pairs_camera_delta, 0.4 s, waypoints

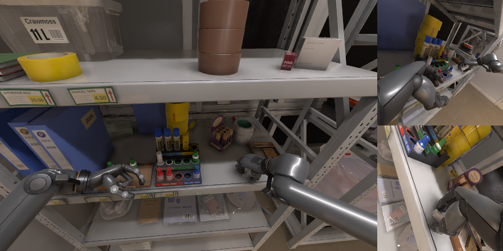R 246 205 605, 16 66 73, -60 -52 60, 37, tips 16 20 123, 26 73 125, 6 73 124, -13 40 67. L -172 201 461, 81 59 4, -36 54 -76, 35, tips 17 -21 124, 26 -72 125, 6 -73 125, -13 -40 66. Base. Camera 1536, 0 -81 -58

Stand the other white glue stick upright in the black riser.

R: position x=+2 y=-1 z=+1 rotation rx=-0.1 ry=-0.1 rz=+0.2 grip=-14 thumb thumb_x=+2 thumb_y=+11 thumb_z=-2 index index_x=+0 index_y=-6 index_z=-1 middle middle_x=+0 middle_y=-5 middle_z=-1 ring ring_x=+0 ring_y=+0 ring_z=-3 | L: position x=+1 y=-1 z=+1 rotation rx=-0.1 ry=+0.0 rz=+0.0 grip=-1 thumb thumb_x=+0 thumb_y=+0 thumb_z=+0 index index_x=+0 index_y=+0 index_z=+0 ring ring_x=+0 ring_y=-1 ring_z=-1 | base forward=+0 left=+0 turn_left=+0.0
